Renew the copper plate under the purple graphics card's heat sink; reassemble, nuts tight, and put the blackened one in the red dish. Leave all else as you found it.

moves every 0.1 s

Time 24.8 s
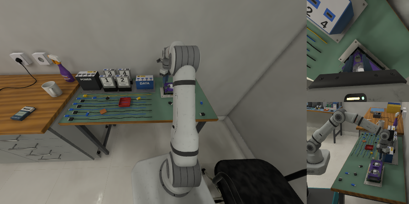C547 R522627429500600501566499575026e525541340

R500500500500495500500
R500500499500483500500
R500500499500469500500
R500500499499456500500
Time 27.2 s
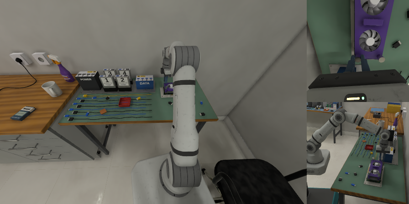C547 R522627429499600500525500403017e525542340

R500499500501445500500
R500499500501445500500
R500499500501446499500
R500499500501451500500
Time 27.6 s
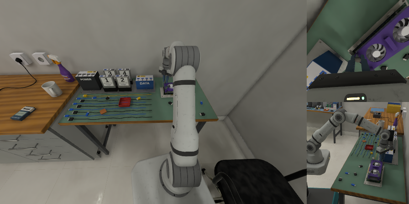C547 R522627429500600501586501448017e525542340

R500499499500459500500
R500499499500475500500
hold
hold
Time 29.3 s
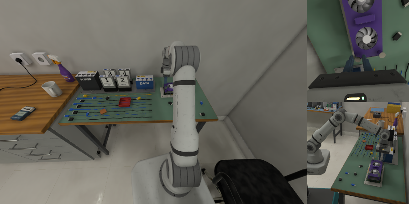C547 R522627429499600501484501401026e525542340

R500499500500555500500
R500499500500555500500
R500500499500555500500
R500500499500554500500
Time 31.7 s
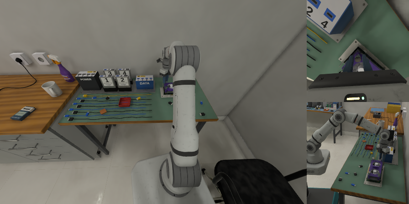C547 R522627429500600501565499576026e525541340

R500500500500482500500
R500500500500468500500
R500500500500456500500
R500500500500449500500
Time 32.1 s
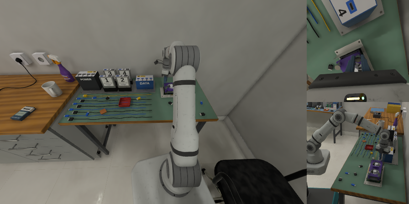C547 R522627429500600501522499598017e525541340

R500500500500446500500
R500500500500445499500
R500500500500445499500
R500500500500445499500
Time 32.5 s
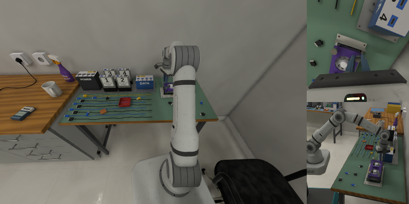C547 R522627429500600501447499585017e525541340

R500500500500445500500
R500500500500445500500
R500500500500445499500
R500500500500445499500
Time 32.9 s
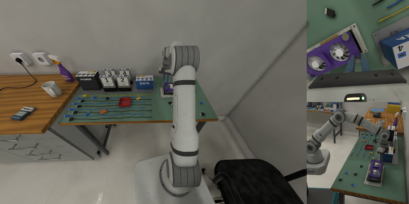C547 R522627429500600501403499523017e525542340

R500500500500445499500
R500500500500445499500
R500500500500445499500
R500500500500445499500
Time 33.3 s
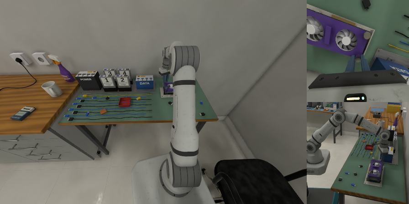C547 R522627429500600501415500448017e525542340

R500500500500445500500
R500500500500445500500
R500500500501445499500
R500500500501445499500
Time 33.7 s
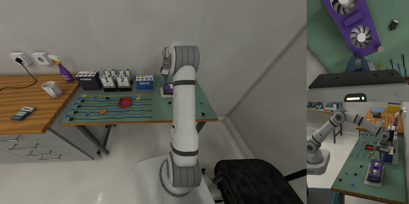C547 R522627429500600501477501403017e525542340

R500500500500445500500
R500499500500445500500
R500499500500445500500
R500498499501445500500
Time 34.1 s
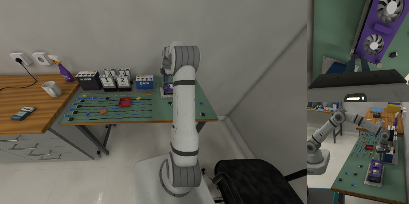C547 R522627429500600501552501415017e525542340

R500498499500445500500
R500497500500446500500
R500498500500452500500
R500498500500460500500
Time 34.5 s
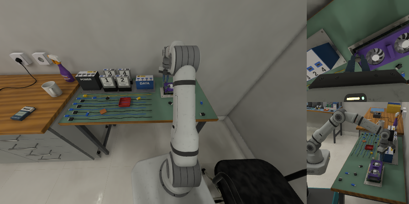C547 R522626429499600501595501470017e525541340

R500499500500476500500
R500500500500490500500
hold
hold
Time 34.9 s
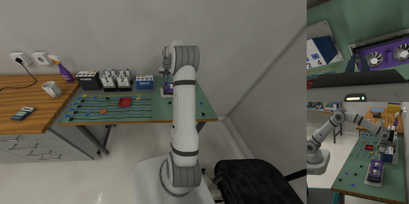C547 R522626429499600500599501485017e525541340

R500487500500513500500
R502475498500528500500
R511470489500542500500
R522476479500551500500
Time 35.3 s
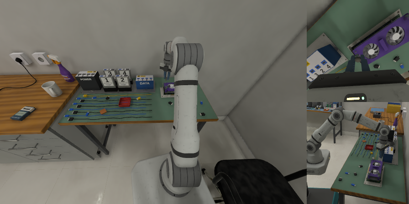C547 R525617426500600501583501444017e526539336

R532486470500556500500
R538495464500558500500
R542499461500558500500
R543499461499557500500
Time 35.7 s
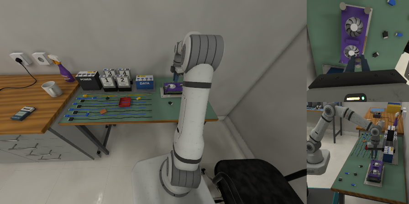C547 R540615412500600502516502401017e531530324

R542499461499557500500
R539503462499557500500
R530515470500557500500
R520530481500557500500
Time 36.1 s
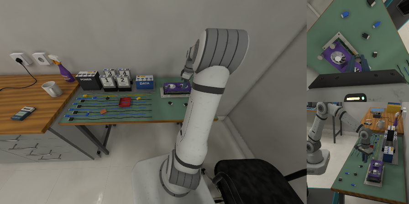C546 R555619399500600501439501421017e536525314

R511543491499558500500
R506548495499557500500
R503548498500553500500
R501544499500546500500
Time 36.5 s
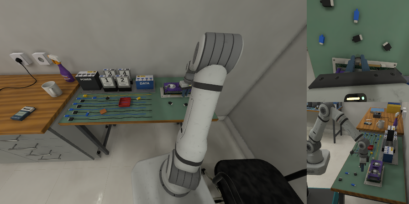C547 R557638396500600501401500486017e539528319

R500532500500530500500
R500520499500514500500
R500508500
hold
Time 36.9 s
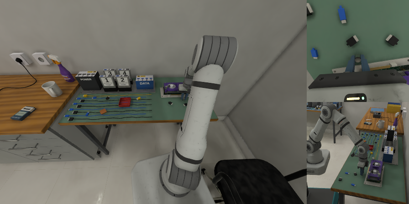C547 R557645396500600500400500506017e540531324

hold
R500502500500500500514
hold
hold
hold
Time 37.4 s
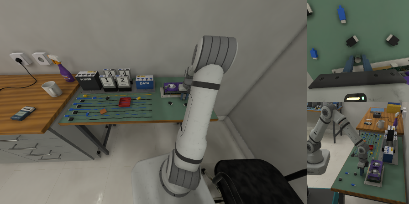C547 R557646396500600500400500506030e540531324

hold
hold
R500494500500506500500
R500484500500519500500
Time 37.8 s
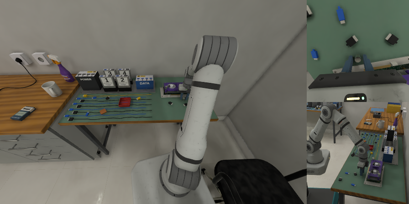C547 R557644396500600500401500512031e540531324

R500472500501535500500
R500464500501548500500
R501459501500555500500
R502458502500557501500
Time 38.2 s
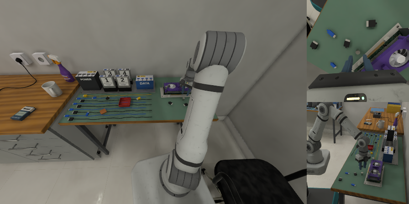C547 R558629397500600501431500572031e538527317

R503460503500558501500
R504463505500558501500
R508468508500558500500
R513475514500558500500
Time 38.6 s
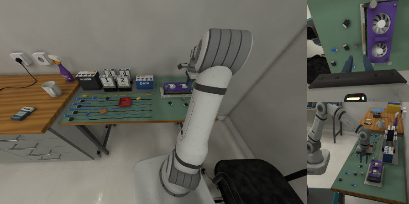C547 R560615399500600501506499600031e538525314

R518485519500559500500
R523496524500559501500
R524507525500558501500
R522514522500558500500
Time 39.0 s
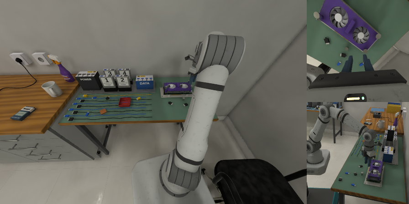C547 R569614409499600501578500563031e542530321

R516521517500557500500
R510527511500557500500
R505529506500547500500
R502526502501531499500
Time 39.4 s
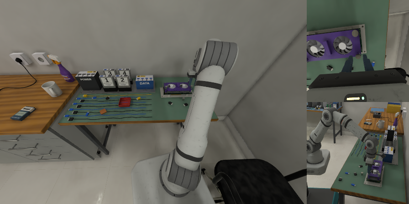C547 R573625413500600500600500495031e546535329

R501517500501516499500
R500508499500507500500
hold
hold
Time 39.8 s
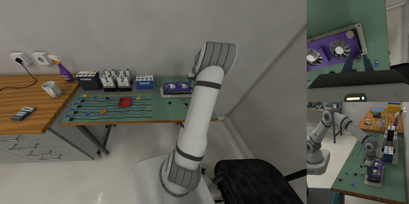C547 R573628413500600501599500485031e546536330

hold
hold
R500499501500498500469
R500499501500495500500
R500500500500482500500
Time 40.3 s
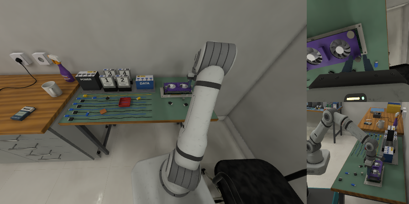C547 R573628413500600501599500489026e546536330

R500500500500467500500
R500500500500454500500
R500500500500446500500
R500500500500443500500
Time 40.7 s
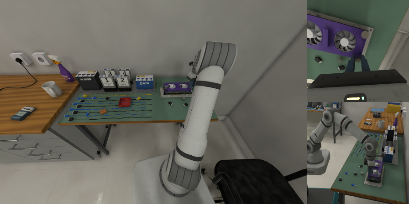C547 R573628413500600501589500546017e546536330

R500500500500443500500
R499500500500443500500
R499500500500442500500
R499500500500442500500
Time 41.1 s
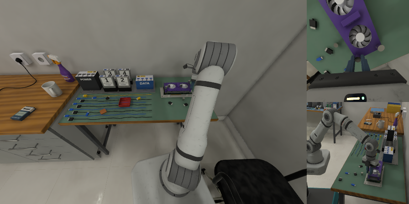C547 R573628413500600501527500596017e546536330

R499500500500443500500
R499500500500443500500
R499500500500442500500
R499500500500442500500
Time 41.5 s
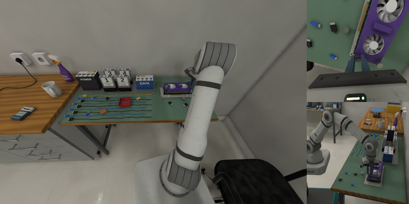C547 R573628413500600500448500586017e546536330

R499500499500443500500
R499500499501443500500
R500500499501443500500
R500500499500442500500
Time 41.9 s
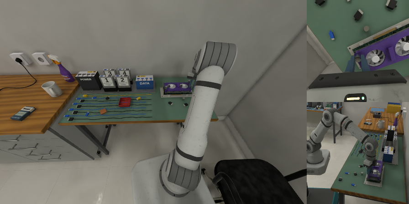C547 R573628413500600501402499521017e546536330

R500500499500442499500
R500500499500443499500
R500500499500443499500
R500500499500443499500
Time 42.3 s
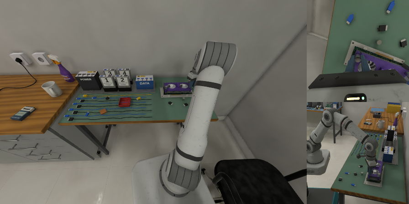C547 R573628413499600501417500444017e546536330

R500500499500442499500
R500500499500442499500
R500500499500443499500
R500500500500443499500
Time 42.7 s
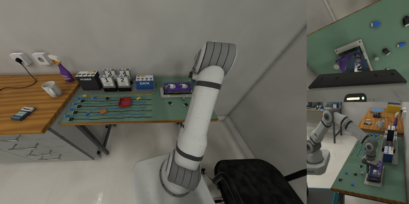C547 R573628413500600501485501401017e546536330

R500500500500442499500
R500500500500442499500
R500500500500444499500
R500500500500449500500
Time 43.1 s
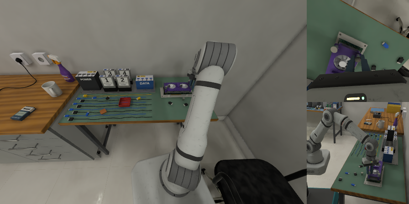C547 R573628413500600501561500421017e546536330

R500500500500457500500
R500500500500474500500
R500500500500490500500
hold
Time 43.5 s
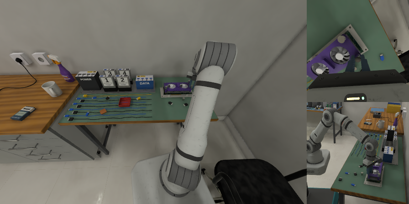C547 R573628413500600501588500452017e546536330

hold
R500500500500501500510
R500500500500505500509
R500500500500518500500
R500499500500532500500
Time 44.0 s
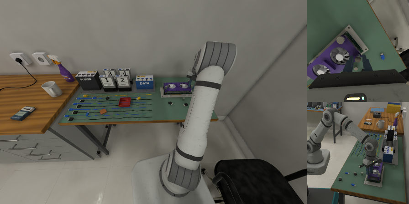C547 R573628413500600501582500443026e546536330

R500499500500544500500
R500499500500551500500
R500500500500554500500
R500500500500554500500
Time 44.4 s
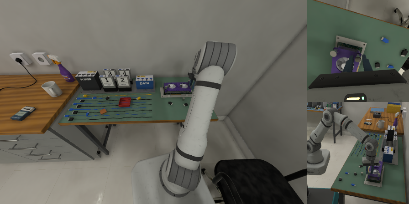C547 R573628413500600501527501404026e546536330

R500500500500555500500
R500500500500555500500
R500500500500555500500
R500500500500555500500
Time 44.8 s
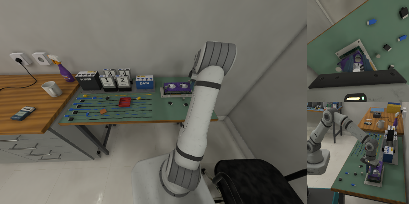C547 R573628413500600501452501412026e546536330

R500500500500555500500
R500500499500555500500
R500499499500555500500
R500499500501555500500
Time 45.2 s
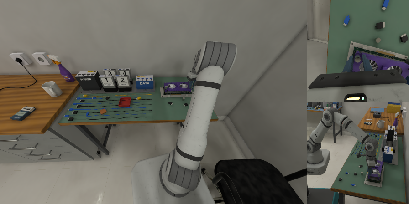C547 R573628413500600500404500472026e546536330

R500500500501555501500
R500500500500555501500
R500500500500555501500
R500500500500555500500
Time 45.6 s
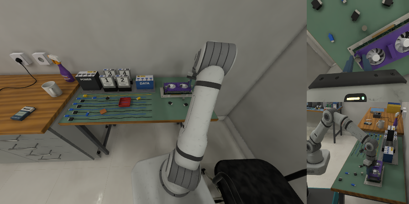C547 R573628413500600501412499548026e546536330

R500500500500555500500
R500500500500555500500
R500500500500555500500
R500499499500555501500
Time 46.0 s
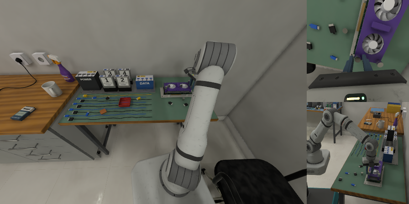C547 R573628413500600501472500596026e546536330

R500499499500555501500
R500500500500555500500
R500500500500555500500
R500500500500554500500
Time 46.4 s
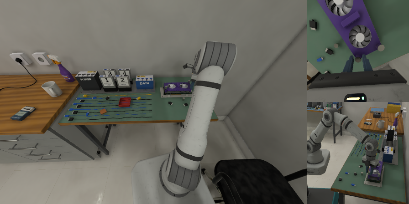C547 R573628413500600500548500588026e546536330

R500499500500548500500
R500500500500540500500
R500500500501524500500
R500500500501510500500
